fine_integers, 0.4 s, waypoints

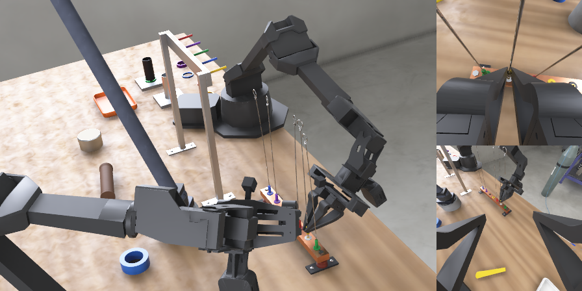R 272 -300 271, 18 83 -53, 98 -14 12, 66. L 288 -50 57, -57 -44 -69, -63 78 1, 4. Camera 474 -1155 927, -26 82 -51, 97 22 -13
27244,-29999,27073,-17188,-15957,-10739,6600,28811,-5013,5652,7886,-22258,3205,449

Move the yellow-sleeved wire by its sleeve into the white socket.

27241,-30002,27065,-17188,-15957,-10739,6600,28810,-5007,5385,7823,-22264,3285,0
